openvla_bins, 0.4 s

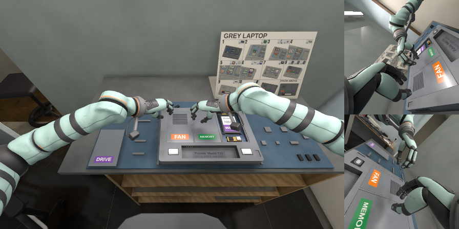R 103 16 562, -18 56 81, -87 -47 13, 21, tips 13 23 105, 20 56 105, 5 56 105. L -25 -1 535, 24 34 91, -83 55 1, 20, tips 13 -23 104, 20 -56 105, 5 -55 105. Base. Head 0 43. Camera 524, 0 -64 -77

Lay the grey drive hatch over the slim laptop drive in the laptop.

66 137 115 131 128 132 65 128 128 128 128 128 128 128 128 128 64 147 124 117 128 128 63 128 128 128 128 128 128 128 128 128 128 128 128 128 128
